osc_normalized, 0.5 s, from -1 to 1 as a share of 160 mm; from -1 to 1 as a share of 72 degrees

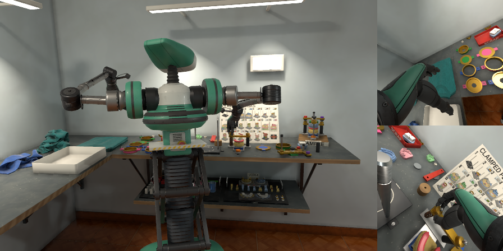R 357 -408 106, 0 -1 -100, 100 3 0, 22, tips 15 30 124, 24 68 126, 6 67 126, -10 40 66, -22 39 59. L 398 332 336, 0 1 -100, -100 -1 0, 96, tips 15 12 123, 21 -106 124, 4 -106 125, -13 -107 122, -28 -104 102. Base. Camera -1461 141 523, 97 -14 -19, -15 -99 -3

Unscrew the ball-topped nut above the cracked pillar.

[0.012, -0.016, 0.005, 0.005, -0.001, 0.584, 0.95, 0.009, 0.106, -0.037, -0.007, -0.063, -0.020, -0.001, -0.053, -0.023, 0.000, 0.000, -0.026, 0.003, 0.000, -0.028, 0.000, 0.000, 0.000, 0.000, 0.000, 0.000, -1.00, 0.000, 0.000, 0.000, 0.000, 0.000, 0.000, 0.000, 0.000, 0.000, 0.000, 0.000, 0.000, 0.000, 0.000, 0.000, 0.000, 0.000, 0.000]
